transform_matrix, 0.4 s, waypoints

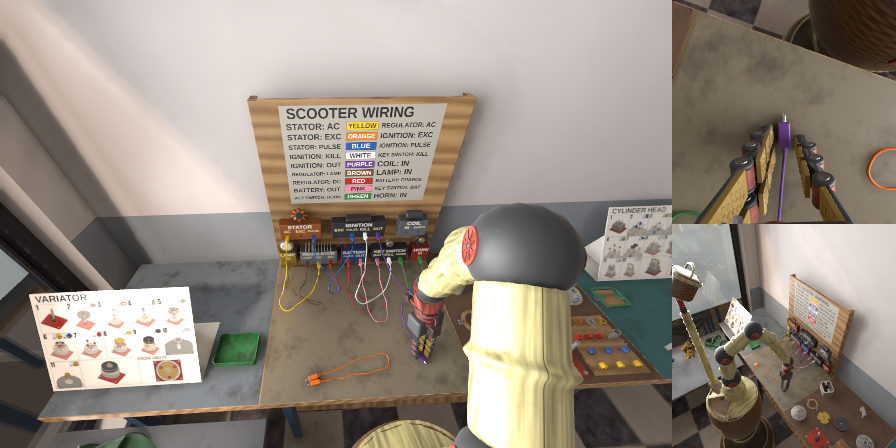R 339 -191 23, -17 -3 -99, -17 99 0, 23. Base. Camera 54 167 864, 73 -21 -65, -27 -96 0
matrix: -0.972 -0.167 -0.167 0.339 -0.164 0.986 -0.029 -0.191 0.169 0.000 -0.986 0.023; gripper: 0.023
base: 0.000 0.000 0.000

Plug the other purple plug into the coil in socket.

matrix: -0.971 -0.168 -0.170 0.340 -0.167 0.986 -0.021 -0.191 0.171 0.008 -0.985 0.019; gripper: 0.000
